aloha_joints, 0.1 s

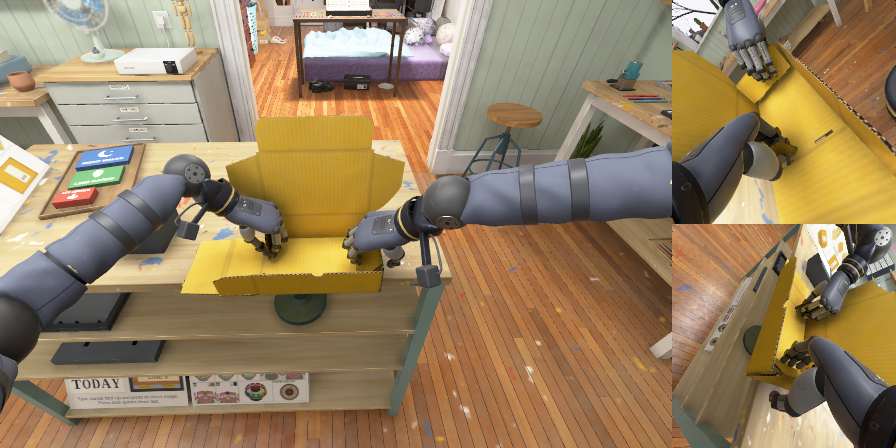R joints 109 37 -123 108 81 -30 -4, 536 -87 46, 29 -14 -94, 26 96 -6, 49, tips 15 19 124, 21 81 125, 4 84 125, -13 88 122, -27 82 109. L joints 63 35 -58 77 93 -73 -59, 594 132 18, 11 -2 -99, -1 100 -2, 0, tips 16 -42 122, 21 -53 125, 4 -52 123, -12 -50 121, -24 -49 108. Torso joints 627. Base. Head -1 42. Camera 127 -2 506, 75 -1 -66, -2 -100 0
[1.097, 0.603, -1.014, 1.343, 1.626, -1.271, -1.033, 0.00, 0.016, -0.042, 0.122, 0.021, -0.053, 0.125, 0.004, -0.052, 0.123, -0.012, -0.050, 0.121, -0.024, -0.049, 0.108, 1.903, 0.647, -2.151, 1.888, 1.413, -0.525, -0.076, 0.51, 0.015, 0.019, 0.124, 0.021, 0.081, 0.125, 0.004, 0.084, 0.125, -0.013, 0.088, 0.122, -0.027, 0.082, 0.109, 0.627, 0.000, 0.000, 0.000, -0.019, 0.731]

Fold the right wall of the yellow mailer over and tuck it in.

[1.079, 0.579, -1.033, 1.282, 1.620, -1.274, -1.061, 0.00, 0.022, -0.079, 0.099, 0.019, -0.029, 0.113, 0.005, -0.042, 0.119, -0.012, -0.046, 0.119, -0.027, -0.049, 0.108, 1.837, 0.625, -2.077, 1.730, 1.818, -0.603, -0.512, 0.44, 0.015, 0.022, 0.124, 0.021, 0.077, 0.125, 0.004, 0.081, 0.125, -0.013, 0.088, 0.122, -0.027, 0.079, 0.109, 0.626, 0.000, 0.000, 0.000, -0.018, 0.731]
